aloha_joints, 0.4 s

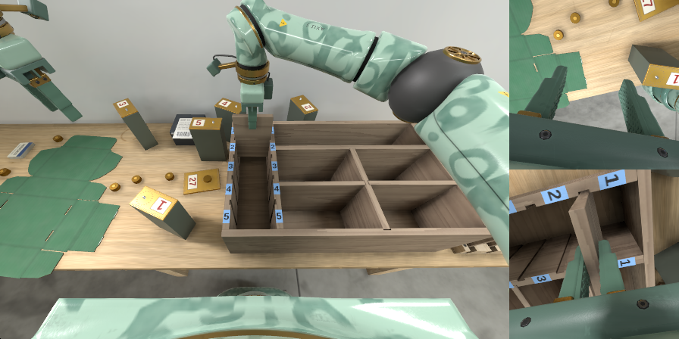R joints 99 5 -85 69 -129 116 -65, 538 6 224, -1 1 -100, 100 0 -1, 12. L joints 122 67 -96 101 150 -130 55, 454 378 328, 0 -1 -100, -47 -88 1, 58. Torso joints 309. Base. Head 0 54. Camera 150 0 549, 58 0 -81, 0 -100 0
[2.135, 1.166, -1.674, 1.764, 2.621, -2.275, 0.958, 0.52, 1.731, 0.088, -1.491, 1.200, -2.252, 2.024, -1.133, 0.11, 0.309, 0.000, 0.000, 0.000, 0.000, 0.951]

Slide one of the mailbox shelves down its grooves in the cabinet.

[2.134, 1.165, -1.674, 1.763, 2.621, -2.275, 0.958, 0.52, 1.593, 0.084, -1.495, 1.189, -2.320, 1.927, -1.094, 0.00, 0.309, 0.000, 0.000, 0.000, 0.000, 0.951]
